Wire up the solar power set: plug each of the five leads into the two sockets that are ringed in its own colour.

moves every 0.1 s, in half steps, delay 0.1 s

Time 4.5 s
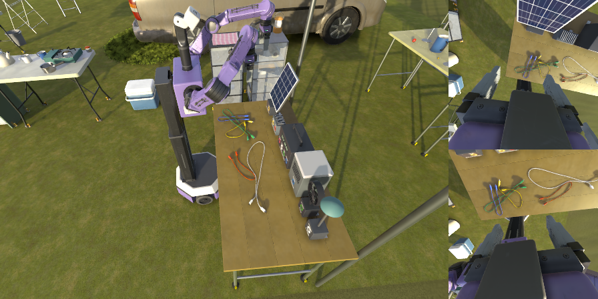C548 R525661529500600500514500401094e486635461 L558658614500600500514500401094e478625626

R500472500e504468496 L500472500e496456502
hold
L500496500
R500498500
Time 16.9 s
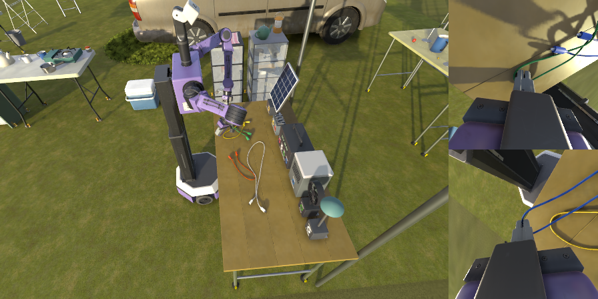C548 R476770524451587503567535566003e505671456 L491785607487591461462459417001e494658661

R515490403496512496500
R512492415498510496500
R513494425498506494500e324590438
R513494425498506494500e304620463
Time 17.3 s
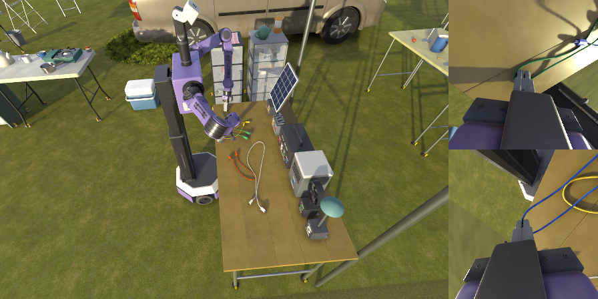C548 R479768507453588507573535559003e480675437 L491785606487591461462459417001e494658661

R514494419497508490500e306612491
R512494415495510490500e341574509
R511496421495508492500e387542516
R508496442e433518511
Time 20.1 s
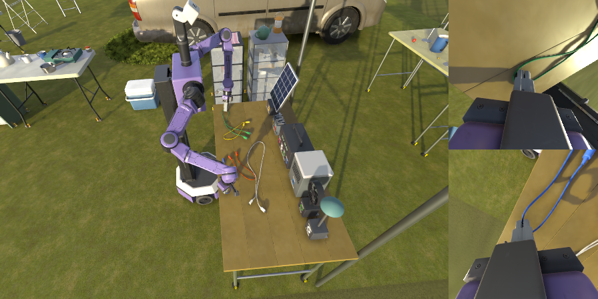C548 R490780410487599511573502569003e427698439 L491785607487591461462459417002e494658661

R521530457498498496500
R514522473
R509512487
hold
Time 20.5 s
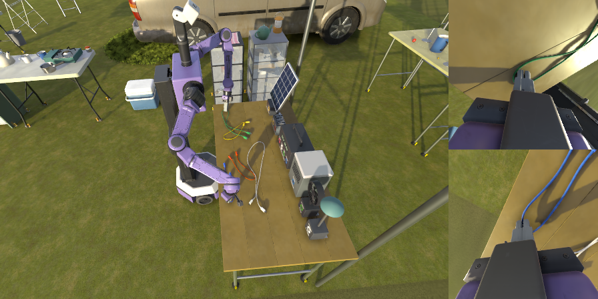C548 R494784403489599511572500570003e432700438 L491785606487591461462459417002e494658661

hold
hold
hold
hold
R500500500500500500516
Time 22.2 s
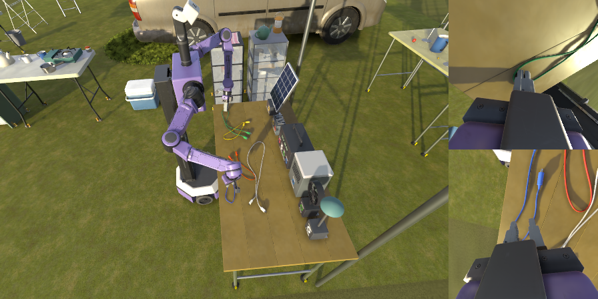C548 R496769428489596525591500541025e425693438 L491785607487591461462459417002e494658661

R508520621518540507500e488502505
R506524591514530505500
R506524563510522503500
R504520536506514500500
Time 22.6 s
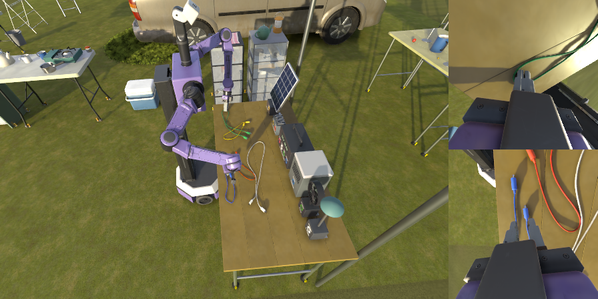C548 R497772444491593535597500523025e424693439 L491785607487591461462459417002e494658661

R501512518
hold
hold
hold
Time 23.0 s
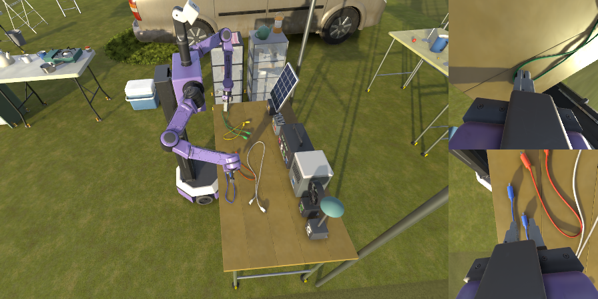C548 R497774447493593537598500519025e423694439 L491785607487591461462459417002e494658661

R502526500502498500500
R502550500502496500500
R502560500
R502552500e516518499
R500534500e506516502
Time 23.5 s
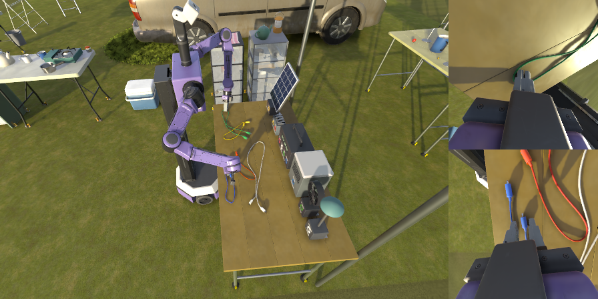C548 R498781448492592537598500521025e427696438 L491785607487591461462459417002e494658661

R500522500
hold
R500504500
hold
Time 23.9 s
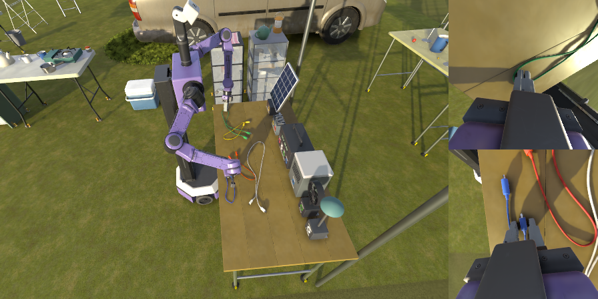C548 R498785448492592537598500521025e428698438 L491785607487591461462459417002e494658661

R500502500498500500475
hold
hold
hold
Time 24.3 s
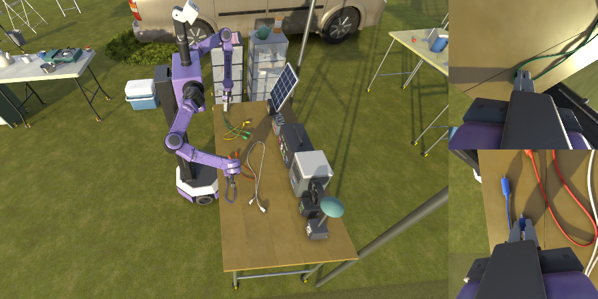C548 R498785448492593537598500521012e427697438 L491785607487591461462459417002e494658661

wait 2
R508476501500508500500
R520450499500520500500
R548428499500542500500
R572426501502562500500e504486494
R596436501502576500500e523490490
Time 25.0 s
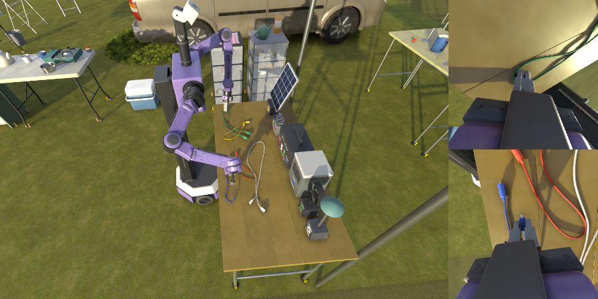C548 R501779447496593537599500510012e426695438 L491785606487591461462459417002e494658661

R608448497500580500500e531494488
R617460496500580500500
R619468494500580498500
R621474494500582498500
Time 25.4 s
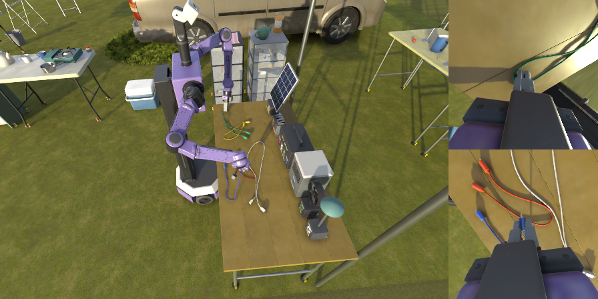C548 R519769447513593535594501465012e432693436 L491785607487591461462459417002e494658661

R621480492500582498500
R623486492500582498500
R621490490500582498500
R621496490498582500500
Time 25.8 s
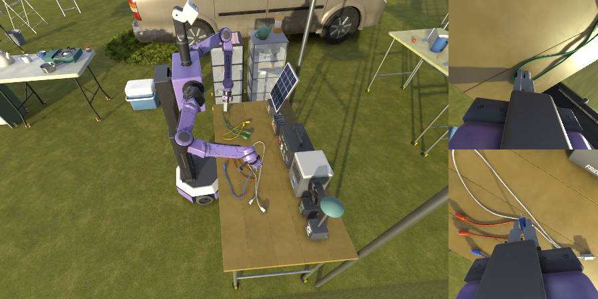C548 R540765446528593525566501425012e444689433 L491785607487591461462459417002e494658661

R617502490498580500500
R603510491498572500500
R583518490498558498500
R559522492500538498500
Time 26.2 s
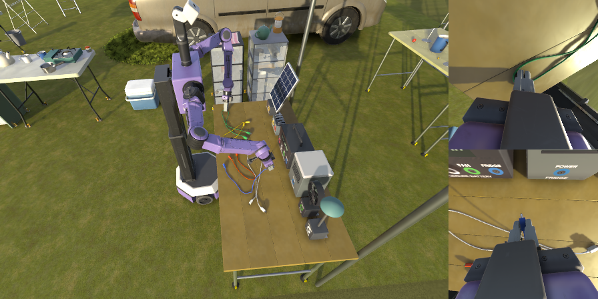C548 R560765445536593509524500403012e463682433 L491785607487591461462459417002e494658661

R539520493
R520514495
hold
R502502498498500500500
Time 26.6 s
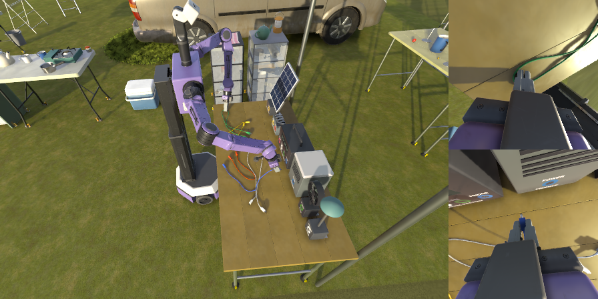C548 R569768443538593503507500400012e473679435 L491785607487591461462459417002e494658661

hold
hold
R503502478
R511506455
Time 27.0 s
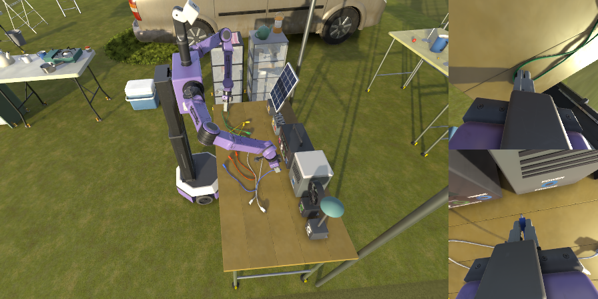C548 R569769443538593502507500400012e474679435 L491785607487591461462459417002e494658661

R521514427
R530522416
R539530424
R546532447
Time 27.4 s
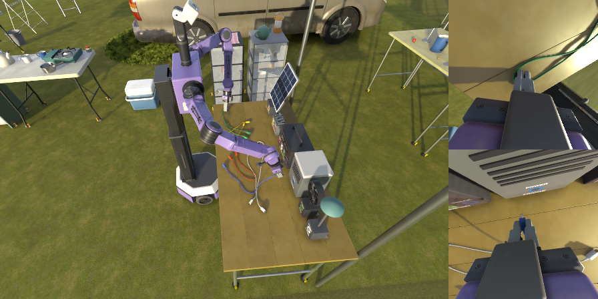C548 R573771431537593503507500400012e481679438 L491785607487591461462459417002e494658661

R542526471
R531520486
R516510495
R506504498
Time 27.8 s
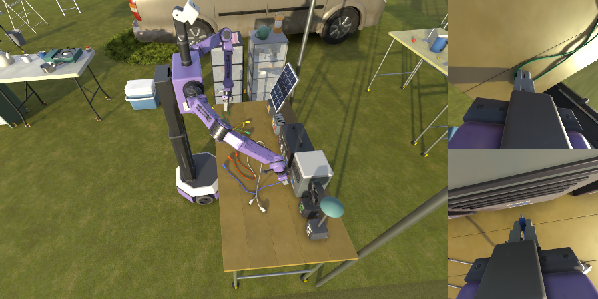C548 R579776426537593502507500400012e489681442 L491785607487591461462459417001e494658661

hold
hold
hold
R510500503
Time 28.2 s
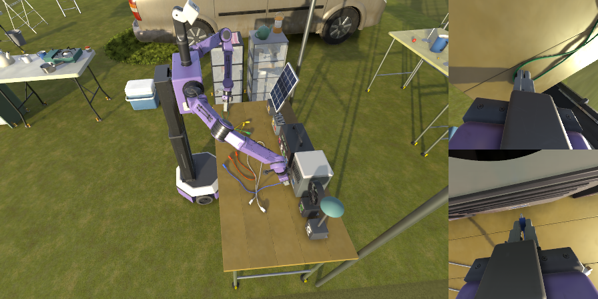C548 R580776425538593502507499400012e490681443 L491785607487591461462459417002e494658661

R518500503
R524500504
R524500502
R524498502
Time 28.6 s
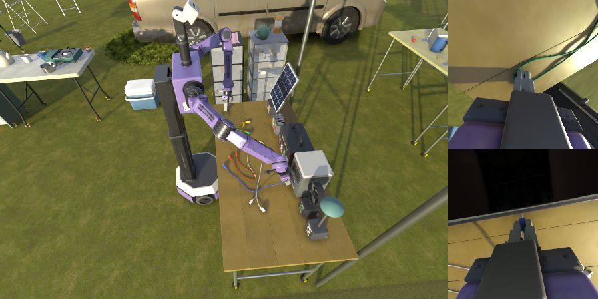C548 R583776426538593502507500400012e493682445 L491785607487591461462459417002e494658661

R526500502500500498500
R534498502
R538498501
R528498502
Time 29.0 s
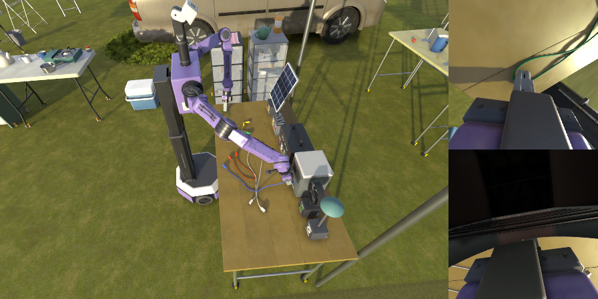C548 R584776426535594503508500400012e496684448 L490785606488591461461459417002e494658661

R514500501500504494500 L506502500
R510500501
R512500503500502494500
R512498503
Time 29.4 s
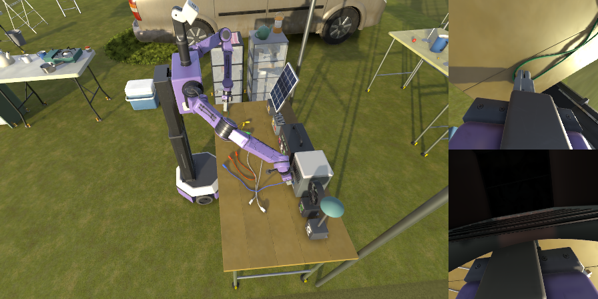C548 R584776426536593502507500400012e495683447 L491785607487591461461459417002e494658661

R514498503
R512498501 L504502498
hold
L504500500
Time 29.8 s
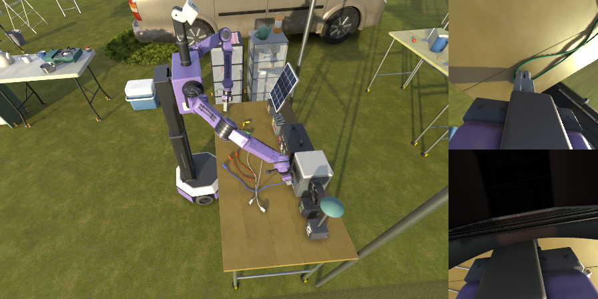C548 R584776426536593503508500400012e495683447 L491785607487591461462459417002e494658661

R514498503
R520500503500502494500
R526500504
R536500502
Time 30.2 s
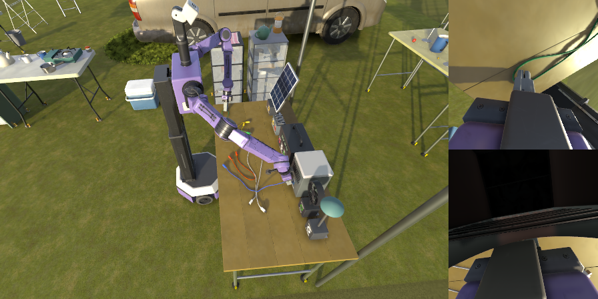C548 R584776426536593502507500400012e495683447 L491785607488591461461459417002e494657661

R544502503501500492500
R544502503501500484500
R546504503502502476500
R544504503501504482500
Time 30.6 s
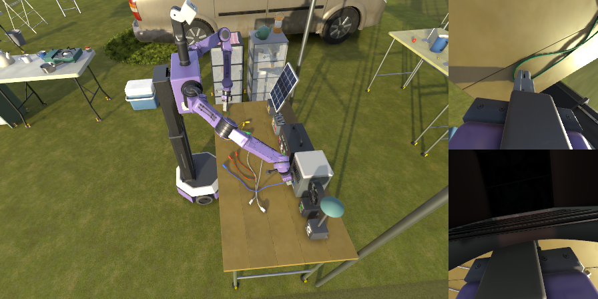C548 R584776426537593503508500400012e497685448 L490784607488591461461459417002e494657661

R544500503500504496500 L510504499
R546498503500504506500
R546498505498502506500
R546502505498502494500
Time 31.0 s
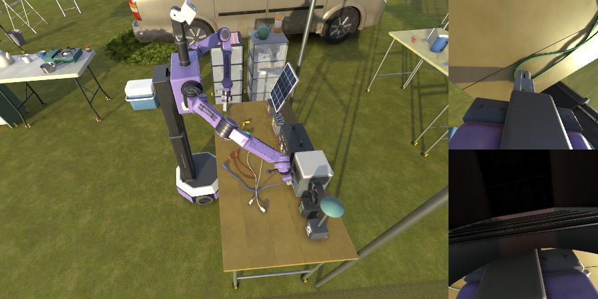C548 R584776426533594503508500400012e497685449 L490785607488591461461459417002e494658661

R544504505501502482500
R532504504
R518502503503504486500
R516502503
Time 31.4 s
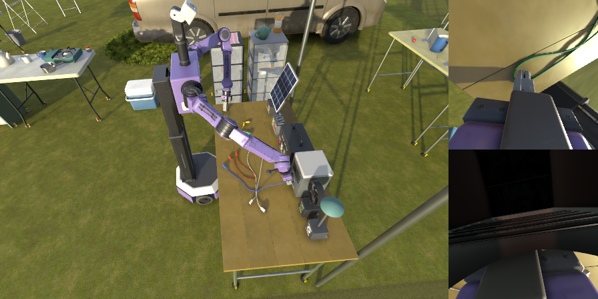C548 R584776426535594503508500400012e497684448 L490785607488591461461459417002e494658661

R516500503500502494500
hold
R516500503 L504502498
hold
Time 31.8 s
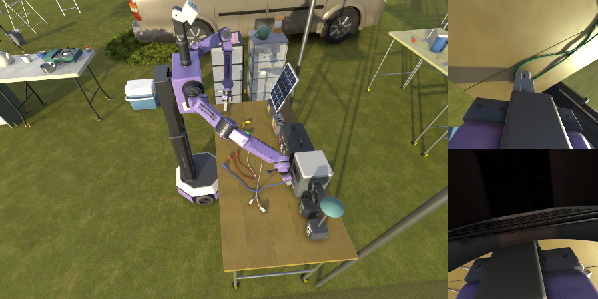C548 R584776426536593502507500400012e496683447 L491785607488591461462459417002e494658661

hold
R512500507
R509498509
R507496509
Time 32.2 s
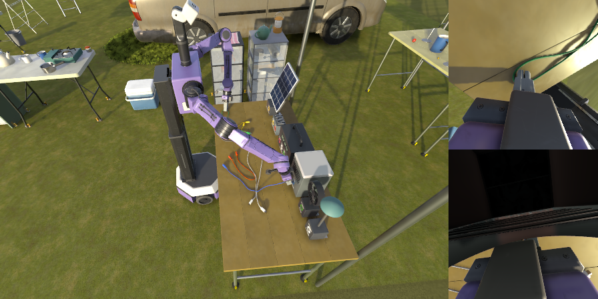C548 R584776426536593502507500400012e495682447 L491785607488591461462459417002e494658661

R510492507 L502500500
R508492501
R508492497
R508496495
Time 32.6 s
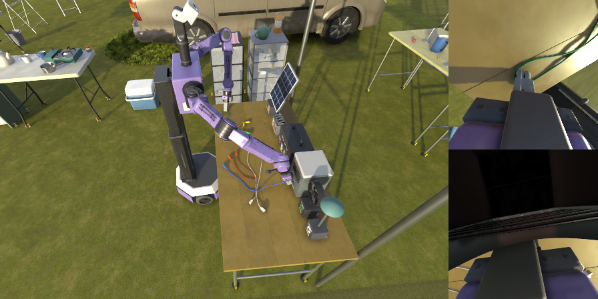C548 R584776426536593503507500400012e495682446 L491785606487591461462459417002e494658661

R509500493
R508504495
R508508497
R508508501
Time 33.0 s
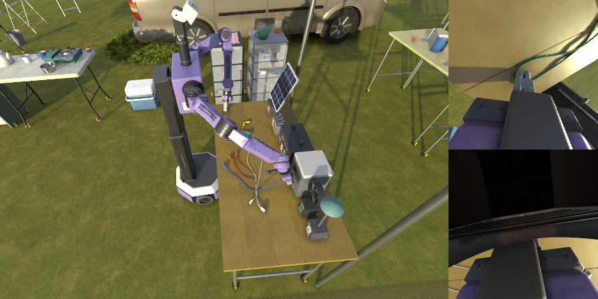C548 R584776426537593504508501400012e495683447 L491785607488591461462459417002e494658661

R508508505
R506504506
R505500508
R510500505
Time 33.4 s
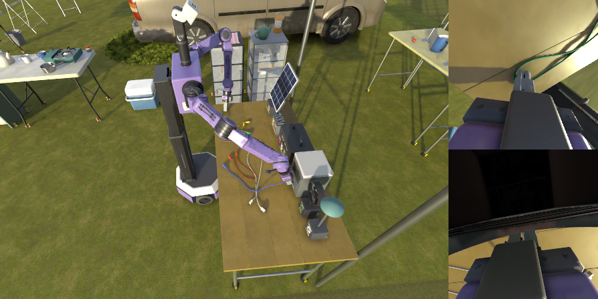C548 R584776426538593502507500400012e495683446 L491785607487591461461459417002e494658661

R512500501
R512500499
R514500501
hold
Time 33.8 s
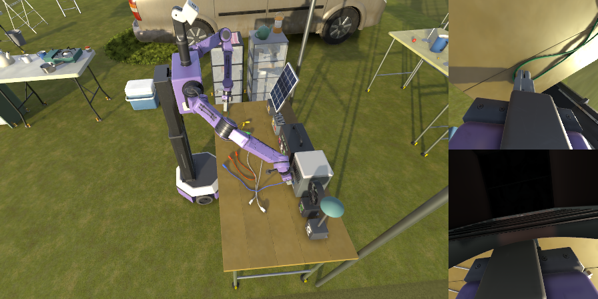C548 R584776426536593503507500400012e496683447 L491785607487591461461459417002e494658661

R512500501
hold
hold
R518500501
R524500502500502494500
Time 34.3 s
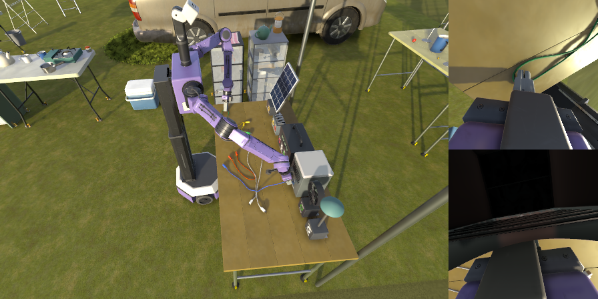C548 R584776426536593503507500400012e496683447 L491785607487591461461459417002e494658661

R534500502
R542500503501502492500
R542502503501502486500
R544504503499502478500
